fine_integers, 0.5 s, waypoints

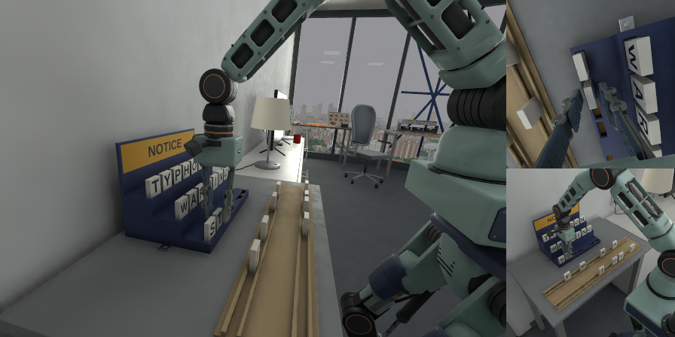R 562 78 58, -1 1 -100, 100 -2 -1, 30. Base. Camera 392 544 312, 18 -94 -28, -98 -21 6
56235,7841,5830,-22377,-21932,-6,2996,0,0,0

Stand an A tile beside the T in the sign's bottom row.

53731,1909,10462,-22377,-21931,5,2998,-9,5,-1
